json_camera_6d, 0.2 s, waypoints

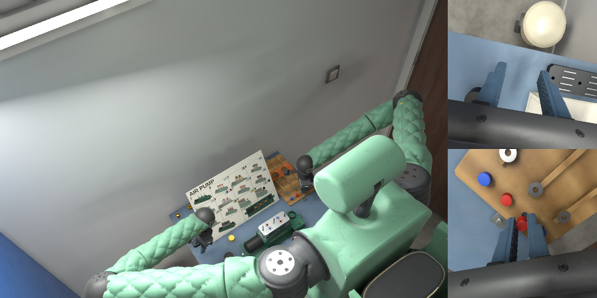R 402 205 1860, 10 64 76, -4 -76 64, 14. L -107 436 1630, -13 74 66, -53 -62 58, 42. Base. Camera 1636, -10 -64 -76
{"right": {"position": [0.402, 0.205, 1.860], "rotation": [-0.994, 0.095, 0.051, -0.040, -0.765, 0.643], "gripper": 0.014}, "left": {"position": [-0.107, 0.436, 1.630], "rotation": [-0.836, 0.275, -0.475, -0.532, -0.616, 0.580], "gripper": 0.042}, "base": [0.000, 0.000, 0.000]}

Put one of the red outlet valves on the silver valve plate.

{"right": {"position": [0.387, 0.202, 1.827], "rotation": [-0.994, 0.096, 0.051, -0.041, -0.765, 0.643], "gripper": 0.010}, "left": {"position": [-0.107, 0.436, 1.630], "rotation": [-0.836, 0.276, -0.474, -0.532, -0.616, 0.581], "gripper": 0.042}, "base": [0.000, 0.000, 0.000]}
